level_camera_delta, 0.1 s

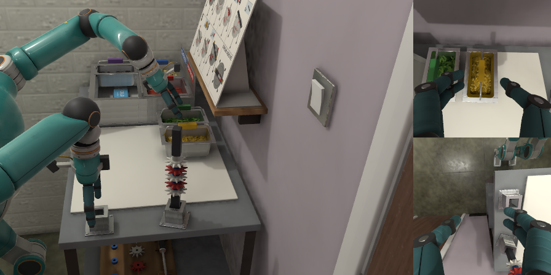R -225 641 751, 0 100 0, -19 0 98, 77, tips 0 -47 146, 12 46 147, -12 46 147. L -60 617 1210, 53 84 8, 16 0 -99, 64, tips 0 41 145, 12 -40 147, -12 -40 147. Base. Camera 1631, 3 51 86, 100 -5 0

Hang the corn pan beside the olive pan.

R500500500500500500499t500499500m500500500 L506515502500499500480t500488500i500512500m500512500 B500500500
